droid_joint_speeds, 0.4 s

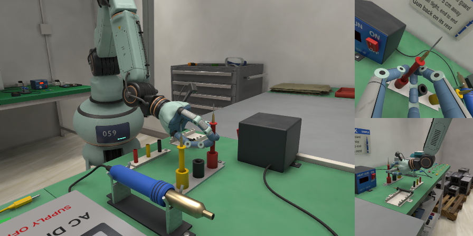R joints -7 36 114 -31 -51 100, 607 181 82, 78 51 -36, 54 -84 0, 6, tips 0 -19 146, 6 3 146, -7 3 145. Torso joints 211. Base. Camera 1110 -83 288, -91 33 -26, 35 94 -3

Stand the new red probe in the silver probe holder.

[0.00, 0.12, -0.04, 0.03, -0.07, -0.05, 1.00, 0.000, 0.000, 0.000, 0.000, 0.000, 0.000, 0.000, 0.000, 0.000, 0.000, 0.000, 0.000, 0.000]
